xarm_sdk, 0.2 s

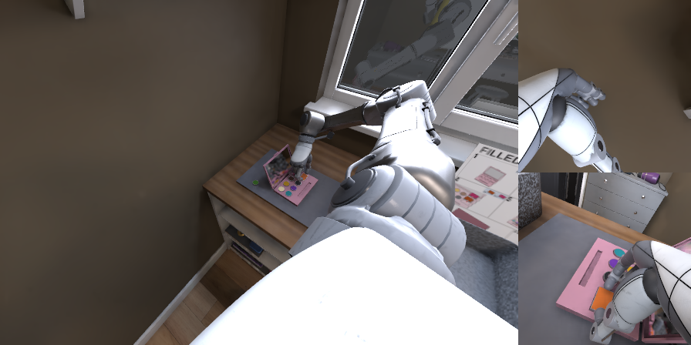R 356 -563 827, -27 -3 -96, -11 99 0, 18, tips 16 26 122, 17 73 124, 7 48 72, -11 45 64. L 451 425 1299, 89 -39 -23, -35 -92 18, 104, tips 9 10 133, 25 -112 135, 6 -113 135, -11 -113 131. Base. Head -44 48. Camera 110 -55 1452, 48 -46 -75, -69 -72 0
right.set_servo_cartesian([355.8, -562.8, 827.2, 179.9, -15.9, -173.7])
right.set_gripper_position(147)
right.move_thumb(15.7, 26.4, 122.2)
right.move_index(17.4, 73.3, 123.6)
right.move_middle(7.1, 47.8, 71.6)
right.move_ring(-10.9, 45.1, 63.7)
left.set_servo_cartesian([450.7, 424.7, 1298.7, 141.7, -72.8, 16.0])
left.set_gripper_position(850)
left.move_thumb(8.8, 9.9, 133.1)
left.move_index(24.9, -112.5, 134.8)
left.move_middle(6.5, -112.5, 135.3)
left.move_ring(-11.4, -113.3, 131.3)
base.move(0.0, 0.0, 0.0)
head.move(-43.9, 48.3)

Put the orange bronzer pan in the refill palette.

right.set_servo_cartesian([356.0, -562.6, 828.7, 179.9, -15.9, -173.7])
right.set_gripper_position(139)
right.move_middle(7.2, 47.8, 71.4)
right.move_ring(-10.9, 45.4, 63.0)
left.set_servo_cartesian([450.9, 424.5, 1298.7, 141.5, -72.9, 16.1])
base.move(0.2, 0.0, 0.0)
head.move(-43.8, 48.3)
